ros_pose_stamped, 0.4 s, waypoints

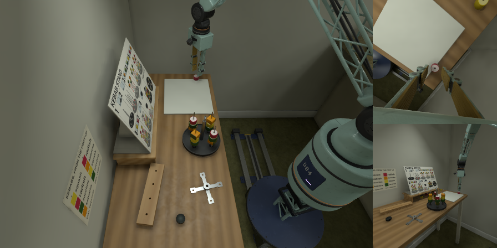R 437 -734 81, 0 0 -100, 29 -96 0, 47. Base. Camera 821 286 874, -20 -61 -77, -96 26 5
pose: {position: {x: 0.4369, y: -0.7342, z: 0.0812}, orientation: {x: -0.989, y: -0.148, z: 0.001, w: 0.001}}
gripper: {position: 0.0473}
base: {forward: 0.0000, left: 0.0000, turn_left: 0.000}

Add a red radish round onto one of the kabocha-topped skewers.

pose: {position: {x: 0.4372, y: -0.7341, z: 0.0393}, orientation: {x: -0.989, y: -0.148, z: 0.000, w: 0.000}}
base: {forward: 0.0001, left: 0.0001, turn_left: 0.000}
